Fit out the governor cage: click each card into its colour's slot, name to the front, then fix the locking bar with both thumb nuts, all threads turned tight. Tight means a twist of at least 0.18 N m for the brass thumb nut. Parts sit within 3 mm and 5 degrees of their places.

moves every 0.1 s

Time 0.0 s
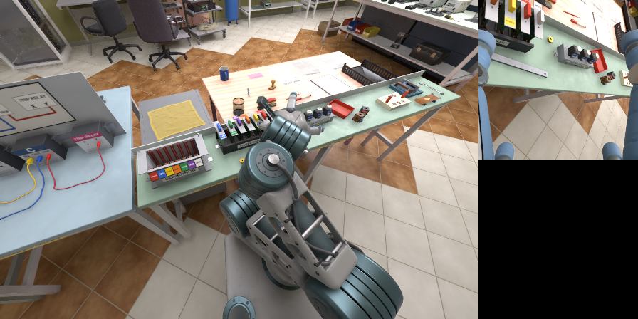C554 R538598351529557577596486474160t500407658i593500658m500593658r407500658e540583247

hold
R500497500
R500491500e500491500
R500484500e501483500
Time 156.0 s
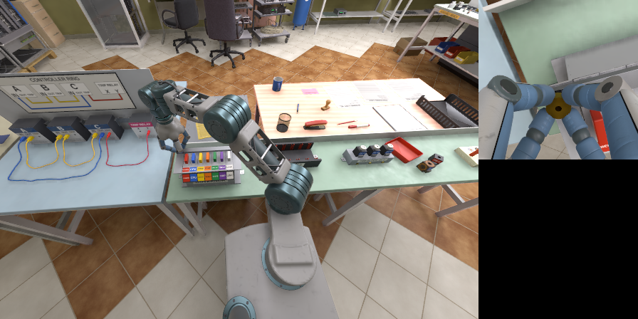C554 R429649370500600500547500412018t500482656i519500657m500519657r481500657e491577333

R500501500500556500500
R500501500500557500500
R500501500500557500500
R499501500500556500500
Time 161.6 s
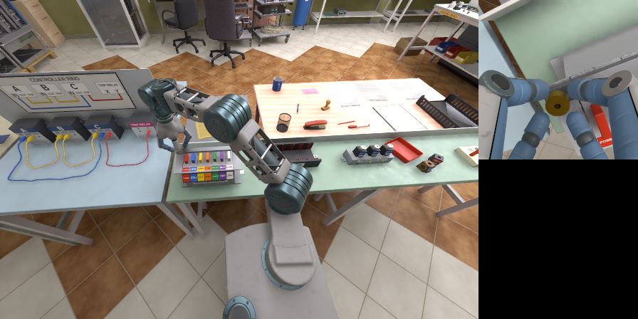C554 R430648370500600500554500416033t500474657i527500658m500526657r473500657e491576334

R500500500500465500500
R500501500500485500500t500504500i495500500m500495500r505500500
R500501500500496500500t500504500i495500500m500495500r505500500
Rt500504500i495500500m500495500r505500500
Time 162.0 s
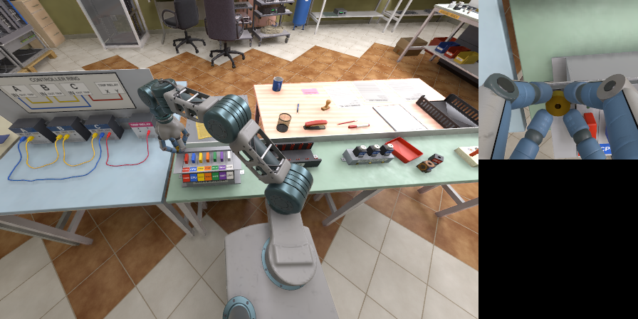C554 R430648370500600500572500431023t500479658i521500658m500521658r478500658e491577334

Rt500499500i499500499m500499499r501500499
Rt500506496i489500494m500489494r511500494
R500501500500504500500t500513493i479500488m500479488r521500488
R500500500500523500500t500517491i474500484m500473484r527500484
R500499500501544500500i475500485m500474485r526500485
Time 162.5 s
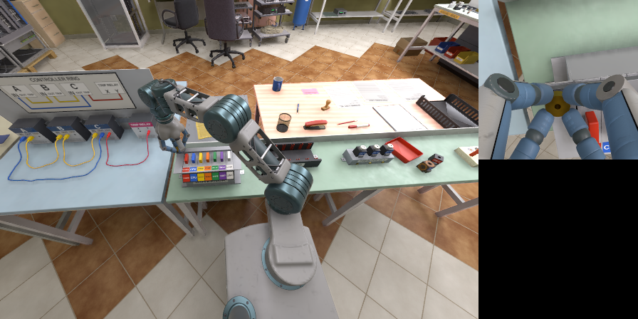C554 R430648370500600500562499421020t500480656i519500657m500519657r480500657e491576334

R500499500501555500500i475500486
R500499500500557500500e501500500
R500499501500556500500
R500499501500556500500
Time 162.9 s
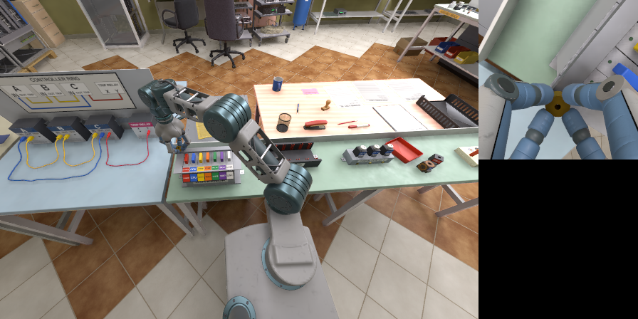C554 R430649370500600500485500401020t500480656i519500657m500519657r480500657e491576333

R500499501500557500500
R501499501500557500500
R501499501500557500500
R501499501500557500500e500499500
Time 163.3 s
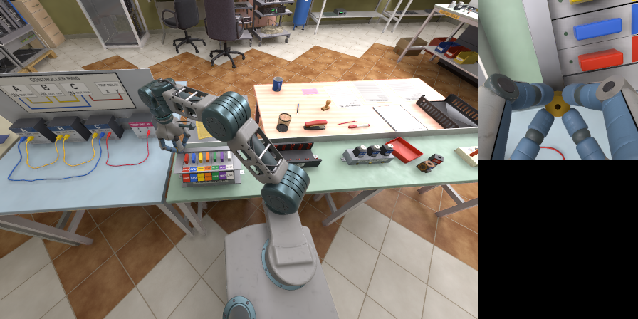C554 R430649370500600500416500446020t500480656i519500657m500519657r480500657e491574333

R501499501500556500500
R501499501500556500500
R501499501500557500500
R501499500500557500500
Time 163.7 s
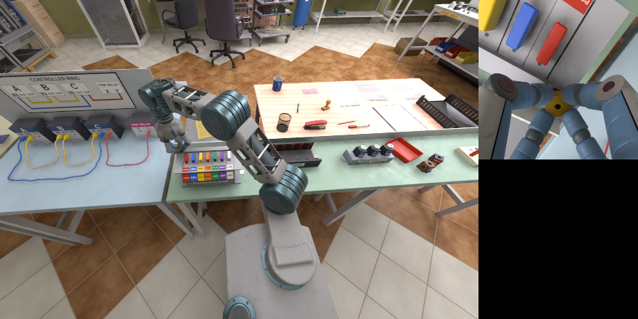C554 R430648370500600500403500526020t500480656i519500657m500519657r480500657e490573333

R501499500500557500500
R501499500500557500500e499499500
R501499500500556500500
R501499500500556500500
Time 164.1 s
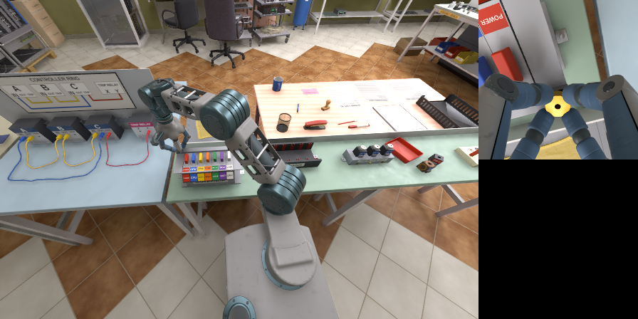C554 R429649370500600500455500589020t500480656i519500657m500519657r480500657e490572332

R501499500500557500500
R501499500500557500500
R501499500500556500500
R501499500500556500500
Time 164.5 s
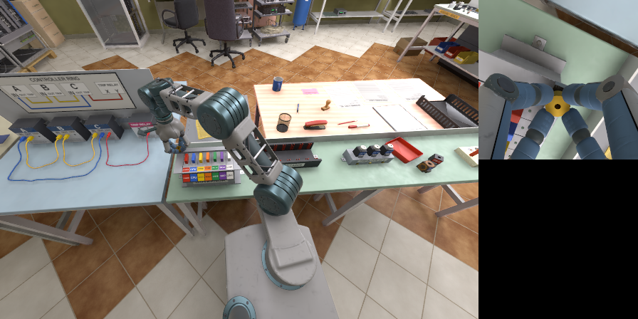C554 R430649370500600500536500593020t500480656i519500657m500519657r480500657e489570331

R501498500500556500500
R501498500500556501500e501498500
R501499500500557501500
R501498500500557500500
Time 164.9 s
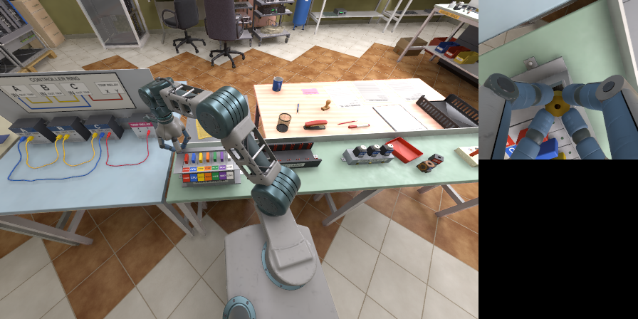C554 R430649370500600500593500536020t500480656i519500657m500519657r480500657e488569331

R500498500500556500500
R500498500500552500500t500511495i481500490m500481490r520500490
R500498500500531500500t500504498i494500497m500493497r507500497
R500498500501504500500t500499500i501500500m500501500r499500500
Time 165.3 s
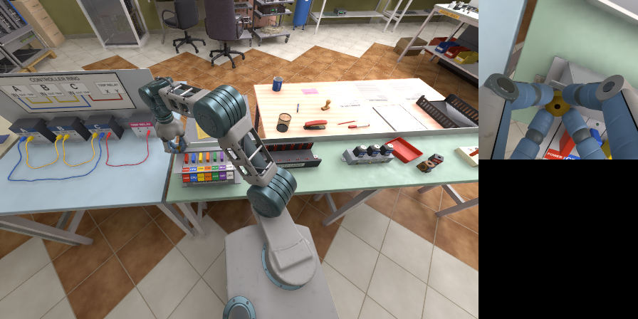C554 R430649370500600499595500469021t500480656i519500657m500520657r479500657e487568330

R500499500501475500500t500497500i503500500m500503500r497500500
R500499500500454500500t500497500i503500500r497500500
R500499500500446500500m500502499r498500499
R500500500500444500500i503500500m500503500r498500500e504506504
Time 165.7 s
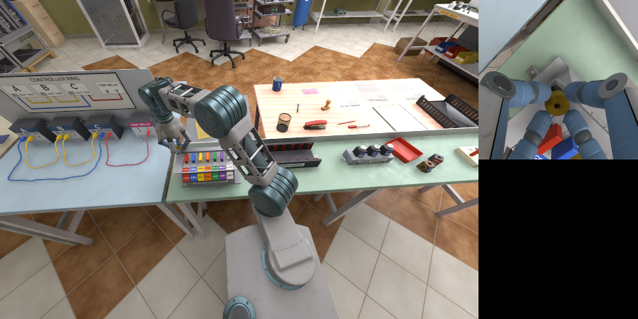C554 R430648370500600500597500523027t500476656i523500657m500522657r476500657e488568330

R500500500500444500500t500499501i503500500m500504500r498500500
R501500500500444500500t500498501
R500500499500444500500i502500500r498500500
R500500499500445500500
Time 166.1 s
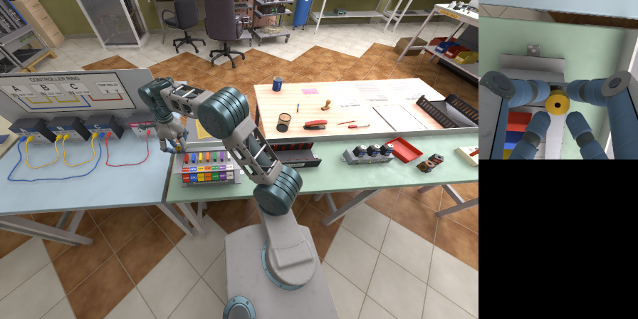C554 R430648370500600500548500588032t500474657i526500657m500526657r474500657e489570331

R500500500500445499500t500499500
R501500501500445499500
R500500500500444500500
R500500500500444500500
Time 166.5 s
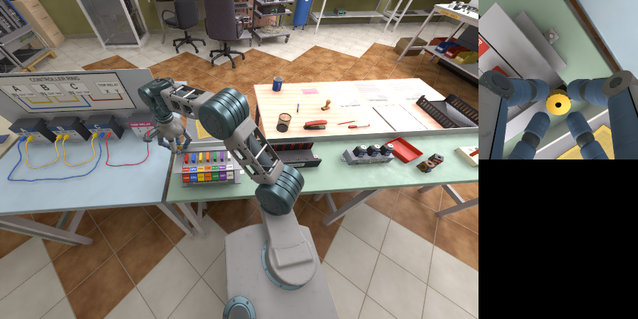C554 R430648370500600500469500595034t500474657i526500657m500526657r473500657e490571332

R500500500500444500500e502506503
R500500500500445500500
R501500500500445500500
R500500500500444499500
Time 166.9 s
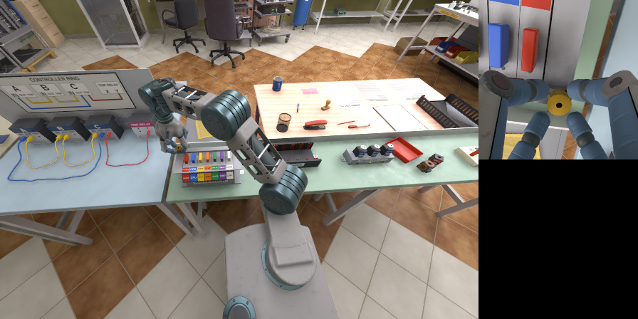C554 R430648370500600500409500542034t500473657i526500657m500526657r473500657e490573332

R500500500500444499500
R500500500500445500500
R500500500500445500500
R500500500500444500500
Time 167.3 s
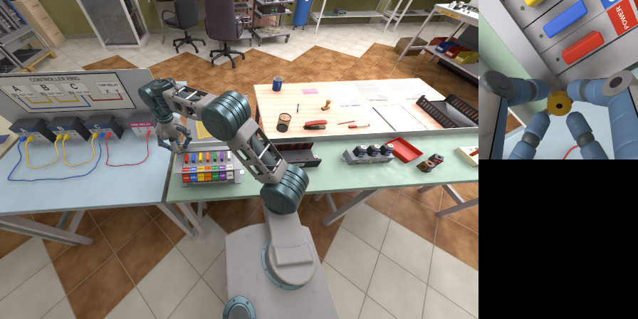C554 R430648371500600500408500461034t500473657i526500657m500526657r473500657e490574333

R500500499500444500500e502505502
R500499500500445500500
R501499500500445500500
R500501500500444500500
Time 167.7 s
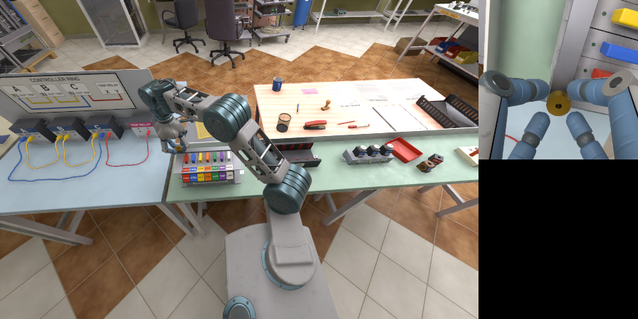C554 R430648370500600500466500406034t500473657i526500657m500526657r473500657e491575333

R500500500500444500500
R500499500500445500500
R500500500500445500500
R500500500500448500500t500504500i496500500m500496500r504500500
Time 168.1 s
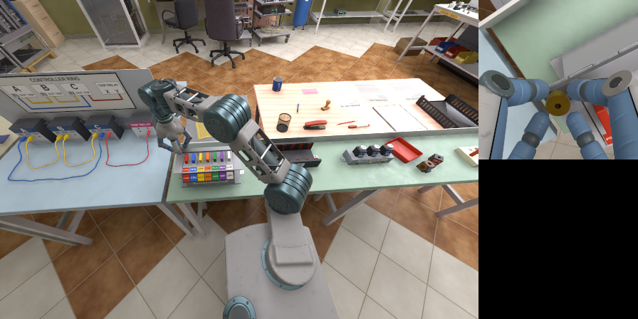C554 R430648370500600500546499411034t500473657i526500657m500526657r473500657e491576334

R500500500500465500500
R500501500500485500500t500504500
R500501500500496500500t500504500i496500500m500496500r504500500
Rt500504500i496500500m500496500r504500500
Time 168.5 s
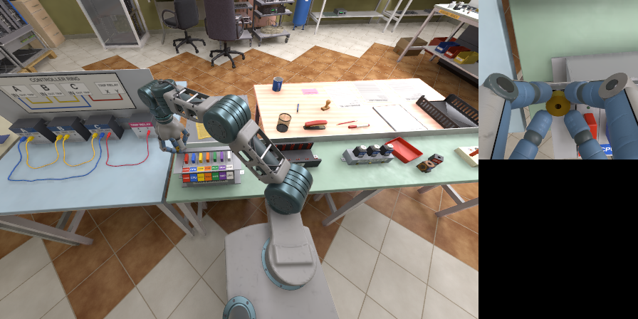C554 R430649370501600500572499431025t500478657i522500657m500522657r477500657e491577334

Rt500505500i496500500m500496500r504500500
Rt500501500i499500500m500499500r501500500
R501500500500504500500t500507496i490500495m500490495r510500495
R501501500500523500500t500513492i480500489m500480489r520500489e502502500
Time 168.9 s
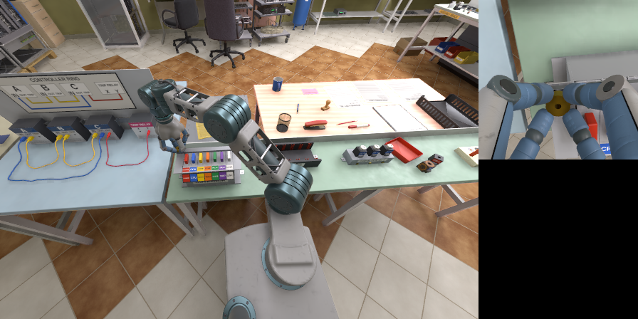C554 R430649370500600500568499426021t500480657i520500657m500520657r480500657e491577334

R501500500500544500500t500518490i474500485m500474485r526500485
R500499500500554500500t500516491i476500486
R500499500501557500500m500476486
R500499500501557500500r524500486
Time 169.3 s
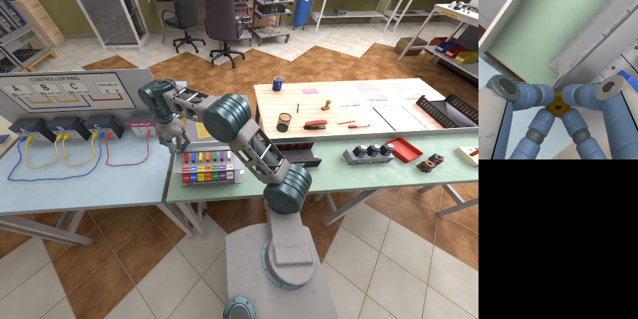C554 R430649370500600500495500400019t500481656i519500656m500519656r481500656e491576333

R500499500500556500500
R500499500500556500500e500500500
R500499500500557500500
R500499500500557500500
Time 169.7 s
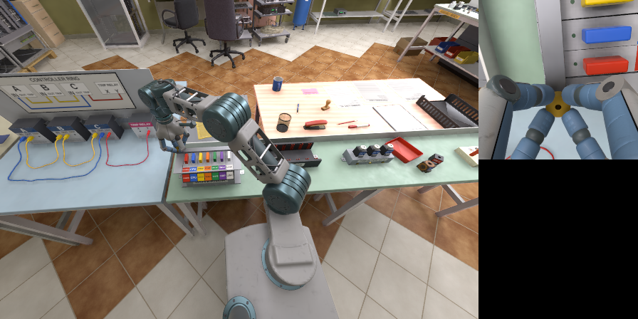C554 R430649370500600500422500437019t500481656i519500656m500519656r481500656e491575333

R500499500500557500500
R500499500500556500500
R501499501500556500500
R500499501500556500500
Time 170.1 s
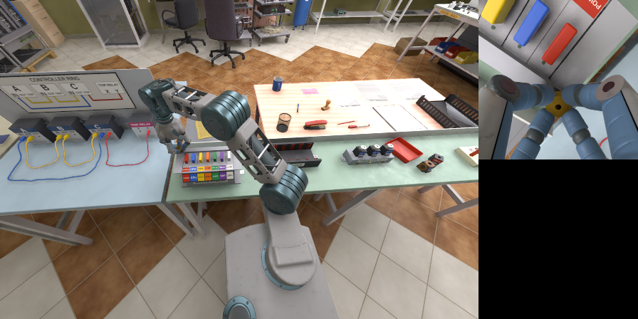C554 R430649370500600500401500515019t500481656i519500656m500519656r481500656e490573333

R501499501500557500500e500499500
R501499501500557500500
R501499501500557500500
R501499500500557500500
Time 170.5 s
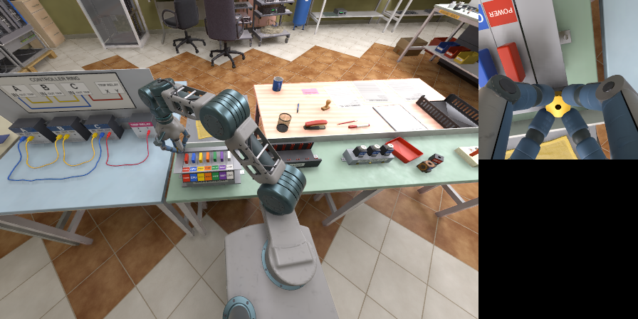C554 R430649370500600500445500584019t500481656i519500656m500519656r481500656e490572332

R501499500500556500500
R501499500500556500500
R501499501500557500500
R501499500500557500500e500499500
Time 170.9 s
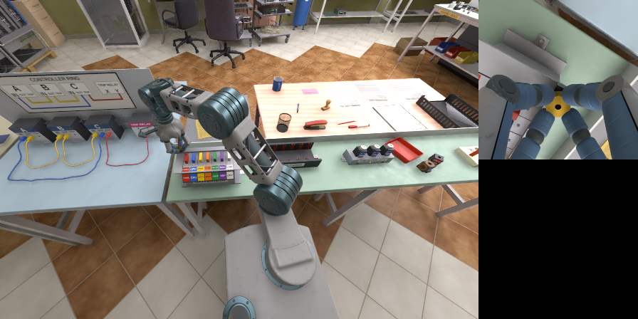C554 R430649370500600500526500597019t500481656i519500656m500519656r481500656e489570331

R501498500500556500500
R501498500500556500500
R501499500500557500500
R501498500500557500500
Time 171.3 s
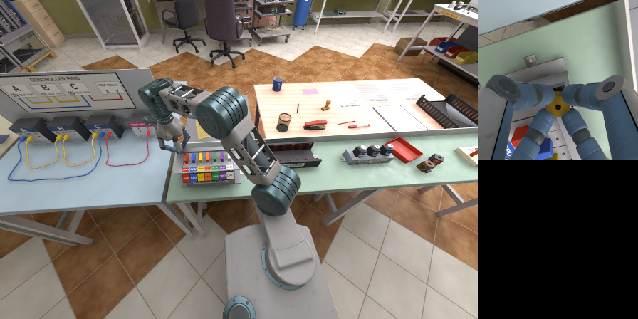C554 R430649370500600500589500545019t500481656i519500656m500519656r481500656e488570331

R501498500500556500500
R501498500500556500500
R501498500501552500500t500512494i482500490m500482490r519500490
R501498500501530500500t500504498i494500497m500494497r506500497
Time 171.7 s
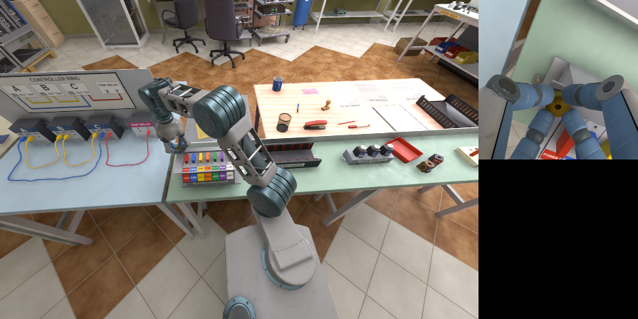C554 R430649370501600500596500471019t500481656i519500656m500519656r481500657e487568330

R500497500500504500500t500499500i501500500m500501500r499500500e503502501
R500497500500475500500t500497500i503500500m500503500r497500500
R501498500500455500500t500496500i504500500m500504500r496500500
R501499500500446500500
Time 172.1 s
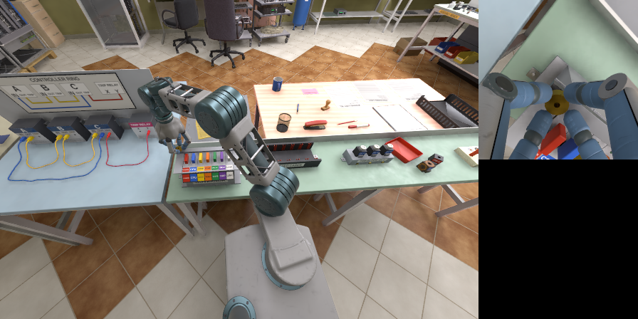C554 R430648371500600500599500513027t500477656i522500657m500523657r477500657e488569330

R500501500500444500500i503500500
R500500500500444500500t500498500i503500500m500502500r498500500
R500500499499444500500t500498501m500502501
R500500500499444500500i502500501m500502501r498500501
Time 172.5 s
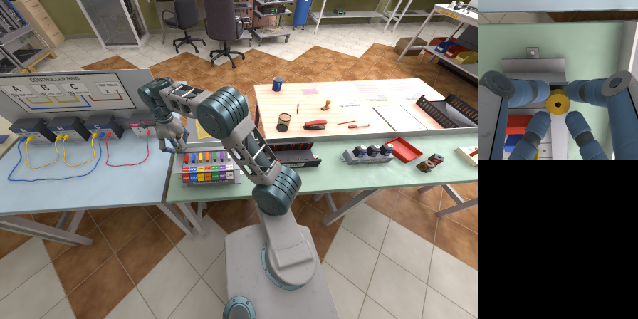C554 R430648370500600500557500582032t500474657i525500657m500525657r475500657e489570331

R500500501500445500500
R500500500500445500500t500499500m500501500
R500500499500444500500e503505502
R500500500500444500500
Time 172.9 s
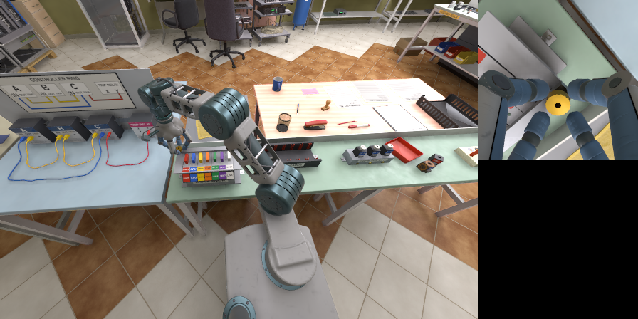C554 R430648370500600500478500598034t500473657i526500658m500526657r473500658e489571332

R501499500500445500500
R500500500500445500500
R500500500500445500500
R500500500500445500500
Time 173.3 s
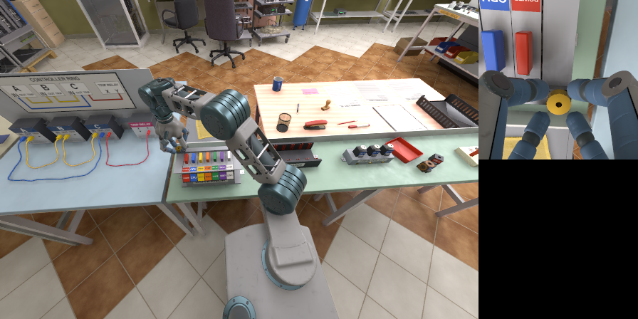C554 R430648370500600500414500551034t500473657i526500658m500526657r473500658e490572332

R500500500500444500500
R500500500500444500500
R500500500500445500500e501505502
R500500500500445500500
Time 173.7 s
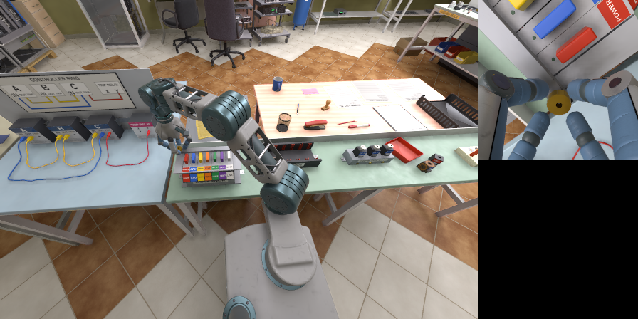C554 R430648370500600500404500471034t500473657i526500658m500526657r473500658e491574333

R500500500500444500500
R500500500501444500500
R500499500501444500500
R500499500500445500500
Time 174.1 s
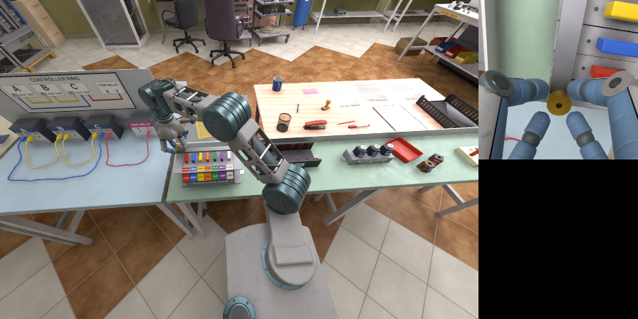C554 R429648371500600500457500410034t500473657i526500658m500526657r473500658e491575333

R500500500500445500500
R500501500500445500500e501506502
R500500499500444500500
R501500500500444500500
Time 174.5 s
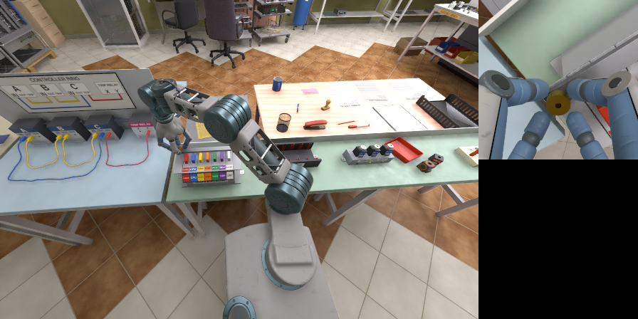C554 R429648370500600500537500407034t500473657i526500658m500526657r473500658e491577334

R500500500500448500500t500505500i495500500m500495500r506500500
R500501500500466500500
R500502500500485500500t500505500i495500500m500495500r506500500
Rt500505500i494500500m500495500r506500500
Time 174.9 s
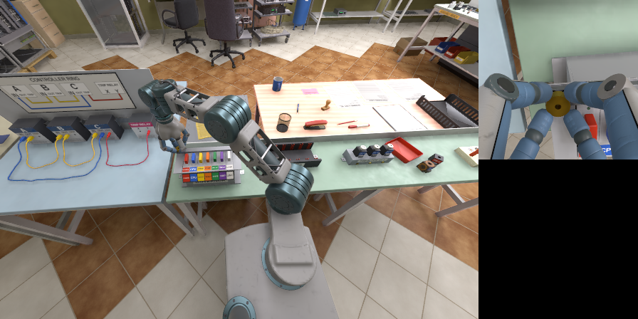C554 R430649370500600500572500431024t500478657i522500658m500522657r479500658e491577334

R500500500500499500500t500505500i495500500m500495500r501500500
Rt500503500i497500500m500500499
Rt500506497i490500495m500490495r512500494
R500501500500504500500t500511494i482500490m500482490r521500489
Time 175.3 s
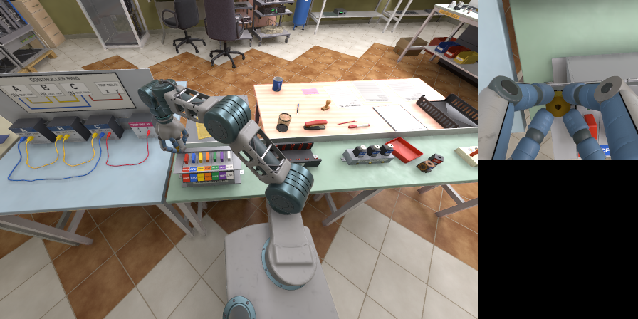C554 R430649370500600500572499430020t500481657i519500658m500520657r480500658e491577334

R500500500501523500500t500512493i481500489m500480490r522500489
R501500500501544500500t500511494
R501499500500555500500t500511494i481500489m500480490r521500489
R500499500500557500500t500513493i478500487m500478488r524500487
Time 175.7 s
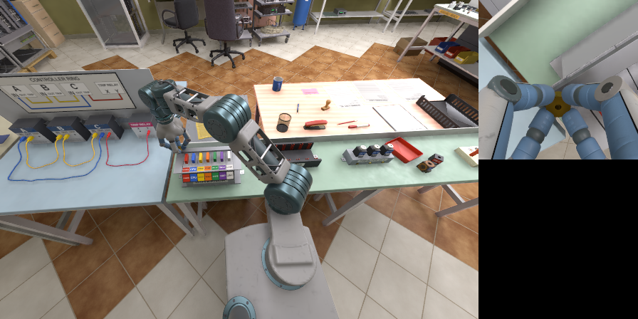C554 R430649370500600500516500401019t500482657i519500657m500519657r481500657e491576333

R500499500500557500500t500515492i476500485m500476486r526500485
R500499500500556500500i474500485m500474485r527500484e501500500
R500499500500556500500
R500499500500557500500
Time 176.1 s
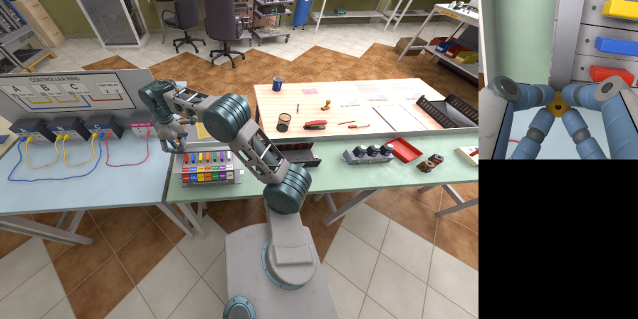C554 R430649370500600500437500422018t500482657i518500657m500519657r481500657e491576333

R500499500500557500500
R500499500500556500500
R500499501500556500500
R500499501500557500500e499499500
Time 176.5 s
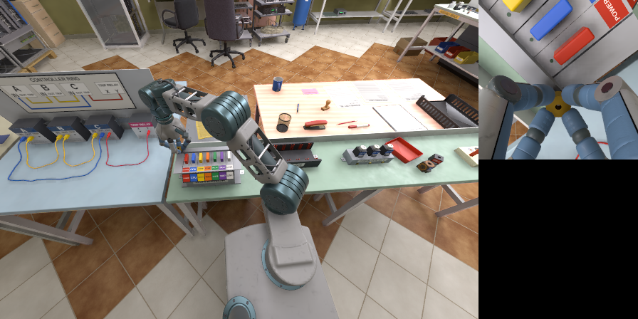C554 R430649370500600500400500494018t500482657i519500657m500519657r481500657e490574333

R500499501500557500500
R500499501500556500500
R500499501500556500500
R500499501500557500500
